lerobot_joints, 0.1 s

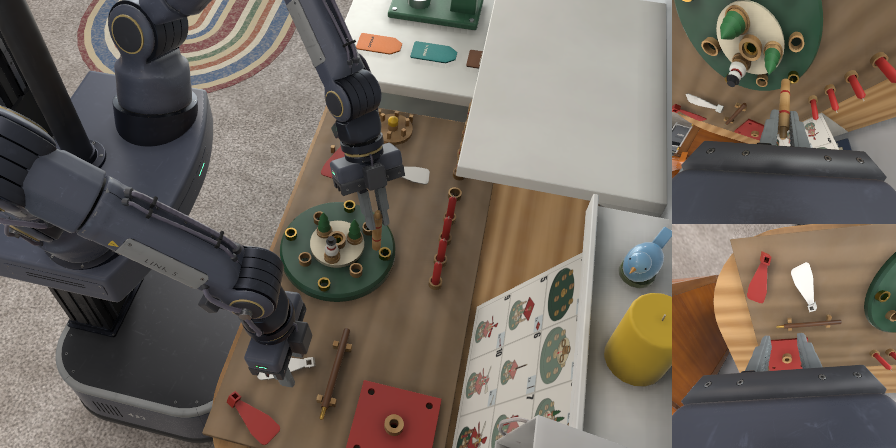R joints 15 26 4 103 -29 43 8, 473 -311 157, 14 0 -99, 0 100 0, 37. L joints -12 46 9 96 -23 24 -19, 536 -12 142, 27 -37 -89, 81 59 0, 15. Torso joints 452. Base. Camera 672 -711 1106, -17 56 -81, 97 25 -3
{"right_j1.pos": 14.6, "right_j2.pos": 25.6, "right_j3.pos": 4.1, "right_j4.pos": 103.4, "right_j5.pos": -29.4, "right_j6.pos": 42.7, "right_j7.pos": 8.2, "right_grip.pos": 34, "left_j1.pos": -11.8, "left_j2.pos": 46.0, "left_j3.pos": 9.2, "left_j4.pos": 96.2, "left_j5.pos": -23.2, "left_j6.pos": 23.8, "left_j7.pos": -19.3, "left_grip.pos": 13, "t1.pos": 451.8, "forward.pos": 0.0, "left.pos": 0.0, "turn_left.pos": 0.0}

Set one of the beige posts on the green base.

{"right_j1.pos": 14.6, "right_j2.pos": 25.6, "right_j3.pos": 4.1, "right_j4.pos": 103.4, "right_j5.pos": -29.4, "right_j6.pos": 42.7, "right_j7.pos": 8.2, "right_grip.pos": 34, "left_j1.pos": -13.8, "left_j2.pos": 47.5, "left_j3.pos": 11.3, "left_j4.pos": 97.2, "left_j5.pos": -23.9, "left_j6.pos": 22.9, "left_j7.pos": -20.8, "left_grip.pos": 9, "t1.pos": 451.8, "forward.pos": -0.1, "left.pos": 0.0, "turn_left.pos": 0.0}
